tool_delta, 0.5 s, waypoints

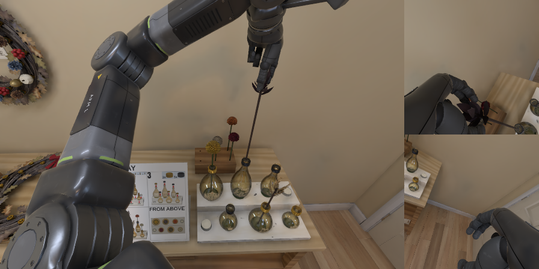R 533 230 -97, 0 100 0, 30 0 95, 43, tips 15 18 124, 24 76 126, 7 76 125, -10 40 66, -21 39 60. L 156 148 424, -1 100 3, -47 3 -88, 35, tips 15 -18 125, 24 -70 126, 6 -67 125, -9 -40 62, -22 -39 56. Base. Head 43 37. Camera 1496, 0 60 80, 100 0 0

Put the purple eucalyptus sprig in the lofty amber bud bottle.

R500500500500500500501t500501500i500499500r500500500l500500499 L504503641500500500485t500496499i500502500m500502500r500500500l500500500 B500500500
